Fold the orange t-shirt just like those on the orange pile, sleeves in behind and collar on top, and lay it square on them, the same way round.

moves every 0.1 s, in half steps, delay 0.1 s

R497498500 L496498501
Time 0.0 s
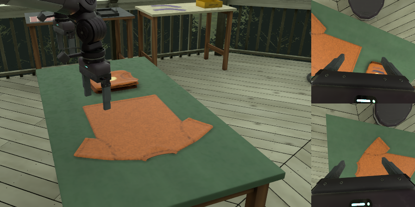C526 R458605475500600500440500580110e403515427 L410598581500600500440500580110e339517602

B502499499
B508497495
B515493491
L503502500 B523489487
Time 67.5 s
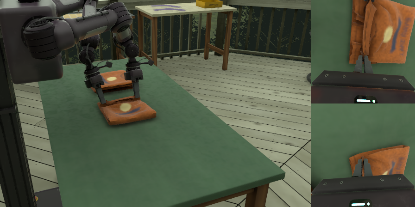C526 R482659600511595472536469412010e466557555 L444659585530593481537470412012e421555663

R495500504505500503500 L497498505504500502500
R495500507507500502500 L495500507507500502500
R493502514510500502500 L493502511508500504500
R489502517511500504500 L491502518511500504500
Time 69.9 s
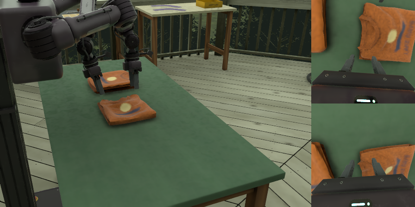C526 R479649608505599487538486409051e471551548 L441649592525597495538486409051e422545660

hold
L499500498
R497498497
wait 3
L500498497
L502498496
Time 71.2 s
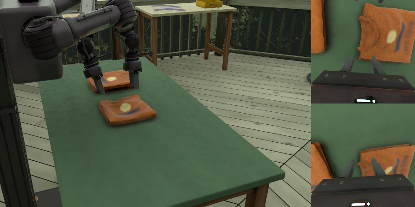C526 R479649608505599487538486409051e471551548 L441649592525597495538486409051e422545659

R500512494 L499512496
R500516494 L500516494
R502520493 L502520493
R501524492 L501524492
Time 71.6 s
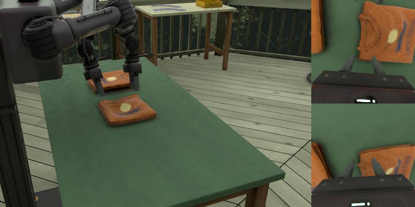C526 R479652607505599487538486409051e471553548 L442652592525597495538486409051e424548659

R501526492 L501524492
R501526492 L501524492
R501526492 L502526493
R499526493 L501526492
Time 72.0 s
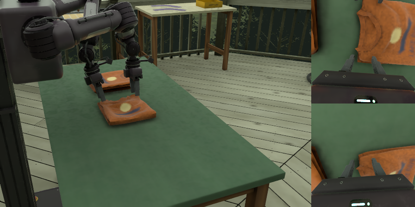C526 R479659606505599487538486409051e472557548 L442658590524597495538486408051e427553657

R500522494 L502520493e509512492
R500518494 L499518493
R500512494 L500512494
R499506496 L500506494
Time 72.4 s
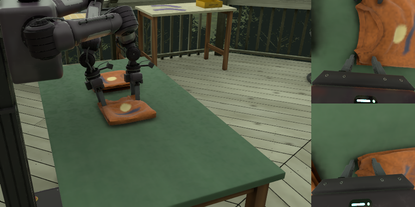C526 R480663605505599487538486409051e472559548 L443663589524597495538486408051e429555655

R499504496
L499502498
hold
hold
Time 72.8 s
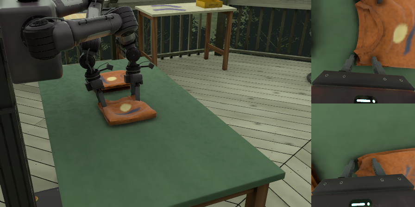C526 R480664605506599487538486409051e473560548 L443663589525597495538486408050e429556655

R500504494499500498495 L499502496498500501496
R500502494497500500491 L500502494497500500492
R501502492497500500500
R502502490496500498487 L501502492496500498488
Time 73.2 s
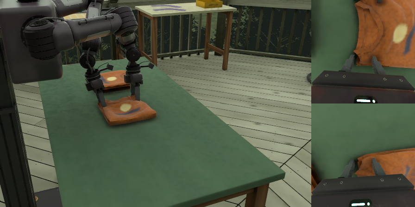C526 R480664605506599486538485409051e472560549 L443663589525597494538485409051e429556656

L502502490
R499502493499500498494 L500500494499500498493
R501502492499500498500 L502500493
R500500494497500500497 L499500493497500500497
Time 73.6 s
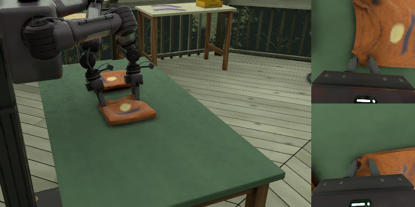C526 R480664603507599484538483409032e472560549 L443663588526596493537483409032e429556656

R500500494
R500502494499500498496 L499500496497500500496
R501502492499500498500
R499500493499500498495 L499500496499500498496
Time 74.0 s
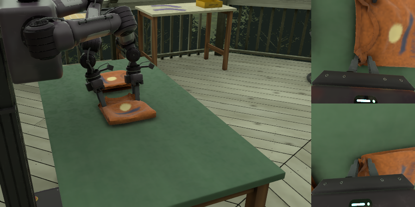C526 R481664603507598482538481409026e471560550 L444663587526596491537481409026e428557657

R499500493497500500500 L500500494499500498500
R500502494 L499500496497500500500
L499500496
hold
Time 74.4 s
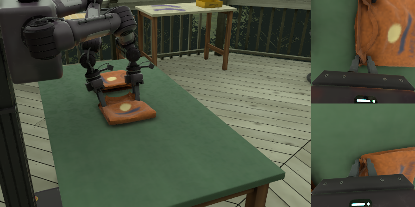C526 R481664602507598481538480410021e471560550 L444663587527596489537479410022e427557658

hold
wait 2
R499500496499500498497 L500500497500500500496
R500500494499500498490 L500500494499500498490
R500502494499500498500 L500500494499500498490
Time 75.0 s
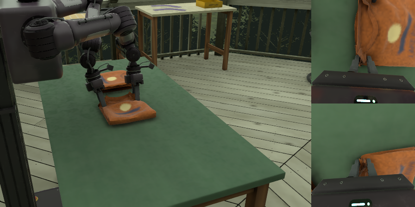C526 R481663602508598480538479410021e471560551 L444663586527596489537479410022e427558658

R501500492 L500500494499500498500
R501500492497500500500 L500500494497500500497
R500502494497500500493 L499500496497500500495
R499502496499500498495 L499500496
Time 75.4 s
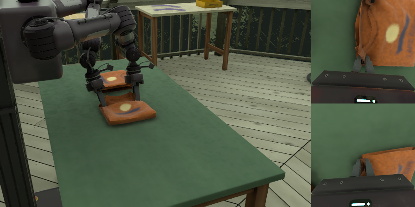C526 R481663601508597479538477410013e470560551 L444663586528595487537477410011e426558659

R500502494499500498497 L499502496500500500497
L500500494497500500500
R500502494499500498500 L499500493
R502502493
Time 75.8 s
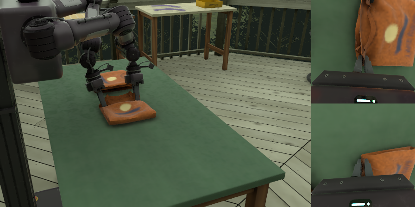C526 R482663600509597477537475411008e470560552 L445663585529595486537475410006e425558660

R502502493499500498500 L500500494499500498500
hold
hold
hold
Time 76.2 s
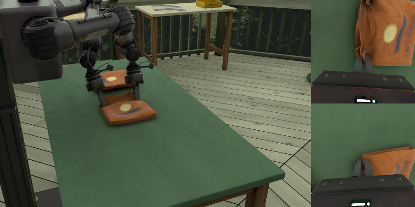C526 R482663600510597476537474411008e469560552 L445663585529594485537474411006e425558660

hold
R500498494 L499496496
R500492494 L499490496
R500484494 L499484496
R500476494 L500476494
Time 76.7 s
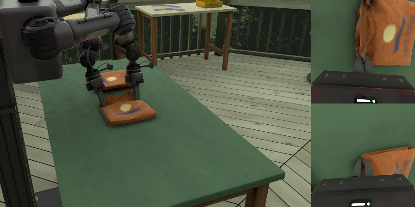C526 R482661600510597476537474411008e470558551 L445661584529594485537474411006e425557660

R501466492 L501466492
R501460492 L501460492e497468497
R501454489501500502500e504466486 L502456487501500502500e502462490
R502450487504500502500e504456483 L502452487504500502500
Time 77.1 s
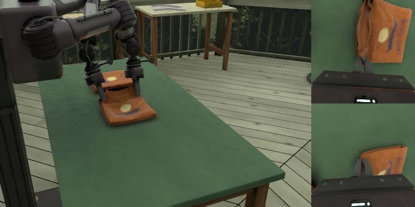C526 R482654599510597476537474411008e471555550 L445654583529594485537474411006e425553659

R504448486e502450480 L502448487504500502500
R504448486504500502500e503458479 L502448487504500502500
R502450487504500502500e505464475 L502450487504500502500
R502454487504502502500e502466477 L502456487504500502500
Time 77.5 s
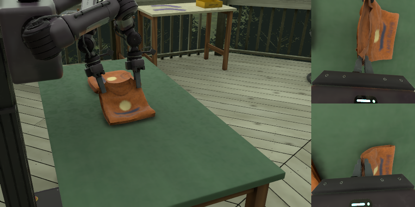C526 R483643596509597479538477410008e472544545 L446643581528595487537477410006e426544655

R501472492e500478487 L501472492
hold
hold
hold
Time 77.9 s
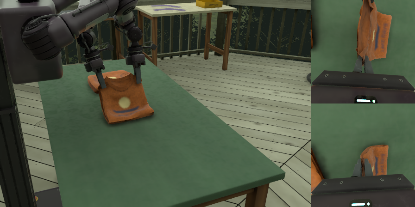C526 R484638595508598480537479410008e472539541 L446638580527596489537479410006e426539653

R499498498
hold
hold
hold
R500478494503500500500 L502478493503500500500
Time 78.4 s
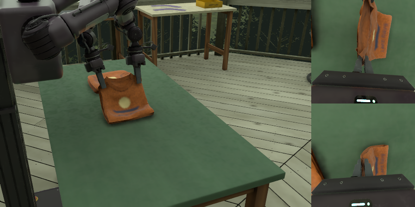C526 R484638595508598480537479410008e472539541 L446638580527596489537479410006e426539653

R501456489504500502500e499468477 L502456487504500502500
R503444485507500502500e495454470 L503446485507500502500
R503444485508500504500e497458466 L501446486508500504500
R504444486508500504500 L504444486507500505500
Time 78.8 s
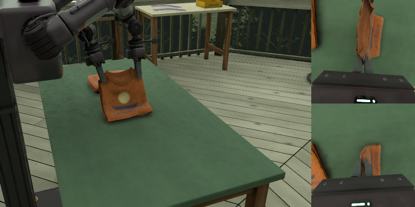C526 R485629593507598484537482409008e472532537 L447629578526596492537482409006e425534650

R504442486505500503500 L504442486505500503500
R504440486505500503500e487460472 L504440486507500502500
R504440489507500502500e483456470 L502440487507498502500
R502442487507500502500e487466472 L501444489507500502500
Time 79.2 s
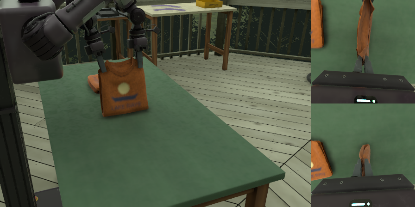C526 R486617591505599489538488408008e471524529 L449616575524597497538488408006e423526646

R501446489505500503500 L501446489505500503500e477460482
R501450489504500502500 L502450490504500502500e469452479
R501454492504500502500 L502454490504500502500e475462482
R500462494504500502500 L501462492504500502500e481474484
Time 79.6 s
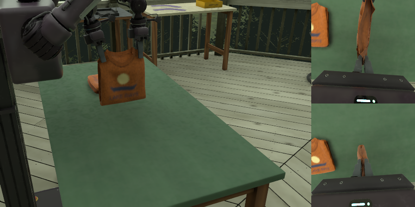C526 R487605588503600493538492408008e468517522 L449605573522597501538492408006e418516642

R500470494504500502500 L500470494504500502500e483478486
R500478497 L500478497e484480490
R499486498e490490503 L499486498e485484494
hold
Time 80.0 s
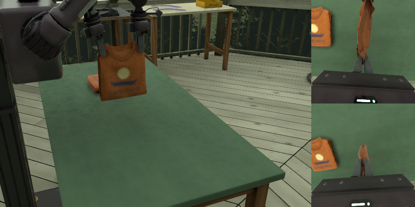C526 R487599588502600495538495408008e467514519 L450599572521598503538494408006e414511639

R497496500
hold
hold
hold
